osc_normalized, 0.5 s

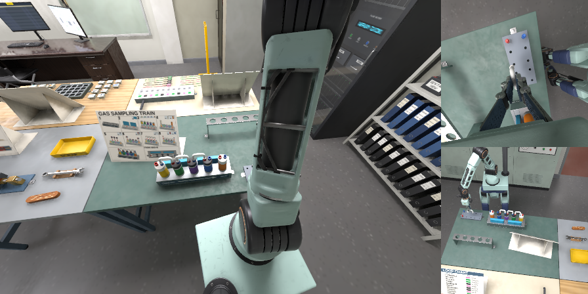R 345 -227 165, 0 0 -100, -99 15 0, 9. Base. Head -16 52. Camera -8 114 753, 59 -17 -79, -28 -96 0

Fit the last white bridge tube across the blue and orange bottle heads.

[0.092, 0.632, 0.403, 0.000, 0.000, 0.000, 1.00, 0.000, 0.000, 0.000, 0.000, 0.000]
